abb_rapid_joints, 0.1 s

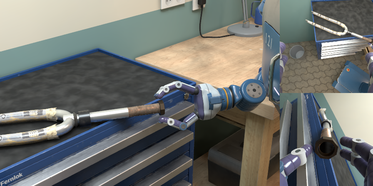R joints 116 135 141 70 -29 158, 367 -239 986, 97 23 -2, 12 -41 91, 44, tips 0 -31 145, 12 30 146, -12 30 146. L joints 172 15 79 24 -72 26, 571 194 1417, 35 -58 -74, -83 -56 4, 126, tips 0 75 145, 12 -74 147, -12 -74 147. Torso joints 791. Camera 400 717 1474, 2 -91 -42, -100 -2 -2
T_ROB_R: MoveAbsJ [116.0,135.0,140.5,69.9,-28.9,157.8], vmax, fine, tool0;
T_ROB_R: g_MoveTo 44.3;
T_ROB_R: Set_thumb [0.0,-31.4,145.2];
T_ROB_R: Set_index [11.5,30.0,146.4];
T_ROB_R: Set_middle [-11.5,30.0,146.4];
T_ROB_L: MoveAbsJ [171.8,14.6,79.2,24.0,-72.2,26.2], vmax, fine, tool0;
T_ROB_L: g_MoveTo 126.1;
T_ROB_L: Set_thumb [0.0,75.1,145.4];
T_ROB_L: Set_index [11.5,-74.1,146.5];
T_ROB_L: Set_middle [-11.5,-74.1,146.5];
Set_torso [790.7];

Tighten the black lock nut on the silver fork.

T_ROB_R: MoveAbsJ [116.0,135.3,140.6,69.7,-28.7,130.8], vmax, fine, tool0;
T_ROB_R: g_MoveTo 44.4;
T_ROB_R: Set_thumb [0.0,-32.4,145.2];
T_ROB_R: Set_index [11.5,29.9,146.4];
T_ROB_R: Set_middle [-11.5,30.4,146.3];
